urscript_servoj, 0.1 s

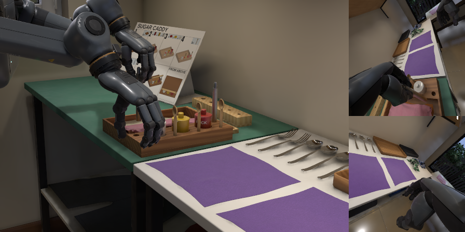R joints 103 136 -122 140 48 -61 76, 412 -489 956, 0 -1 -100, 76 -65 1, 55, tips 16 11 124, 27 82 125, 6 83 125, -16 83 121. L joints 63 27 -58 122 41 -89 56, 464 -124 992, 5 0 -100, -79 61 -4, 6, tips 17 -35 123, 25 -59 124, 6 -57 124, -14 -43 56. Torso joints 598. Base. Camera 294 -1378 1264, 20 94 -29, 98 -21 2
servoj([1.7921, 2.3797, -2.1297, 2.4484, 0.8454, -1.0682, 1.3282]) # right
rq_move(108) # right
set_thumb([0.016, 0.011, 0.124]) # right
set_index([0.027, 0.082, 0.125]) # right
set_middle([0.006, 0.083, 0.125]) # right
set_ring([-0.016, 0.083, 0.121]) # right
servoj([1.1041, 0.4676, -1.0108, 2.1241, 0.7113, -1.5552, 0.9713]) # left
rq_move(238) # left
set_thumb([0.017, -0.035, 0.123]) # left
set_index([0.025, -0.059, 0.124]) # left
set_middle([0.006, -0.057, 0.124]) # left
set_ring([-0.014, -0.043, 0.056]) # left
set_torso([0.598])
set_base([0.000, 0.000, 0.0000])

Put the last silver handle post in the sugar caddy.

rq_move(107) # right
set_index([0.026, 0.083, 0.125]) # right
set_ring([-0.015, 0.083, 0.121]) # right
servoj([1.1228, 0.4057, -1.0525, 2.0905, 0.6849, -1.5491, 0.9920]) # left
rq_move(255) # left
set_thumb([0.019, -0.054, 0.117]) # left
set_index([0.024, -0.050, 0.121]) # left
set_middle([0.006, -0.048, 0.120]) # left
set_ring([-0.013, -0.042, 0.057]) # left
set_base([0.000, 0.000, -0.0003])
